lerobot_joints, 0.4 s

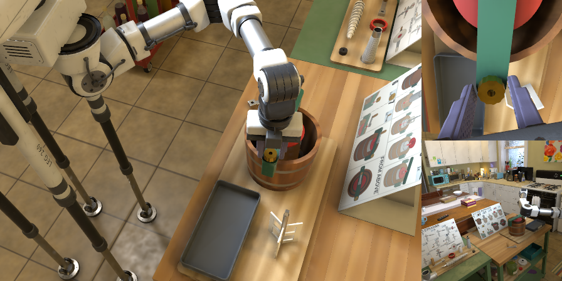R joints -44 97 79 110 80 98 18, 689 -95 226, 0 0 -100, 100 7 0, 37. Torso joints 682. Camera 687 -621 987, -15 57 -81, 98 18 -5
{"j1.pos": -43.6, "j2.pos": 97.0, "j3.pos": 78.8, "j4.pos": 110.0, "j5.pos": 79.7, "j6.pos": 98.1, "j7.pos": 18.1, "grip.pos": 34, "t1.pos": 681.8}

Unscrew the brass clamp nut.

{"j1.pos": -43.6, "j2.pos": 96.6, "j3.pos": 78.5, "j4.pos": 110.1, "j5.pos": 80.0, "j6.pos": 98.4, "j7.pos": 72.3, "grip.pos": 34, "t1.pos": 682.1}
